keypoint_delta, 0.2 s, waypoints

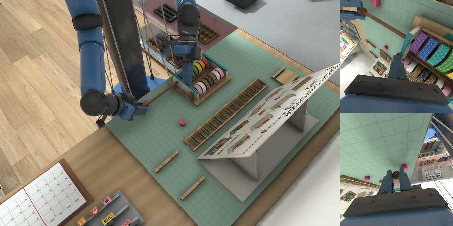R -142 777 543, 47 77 43, -67 0 74, 21. L 27 738 635, -4 74 -67, 62 55 56, 0. Base. Camera 832, -4 83 55, 100 5 0

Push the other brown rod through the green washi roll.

R500500499486500516514501485 L500502499501500501501500501 B500500500
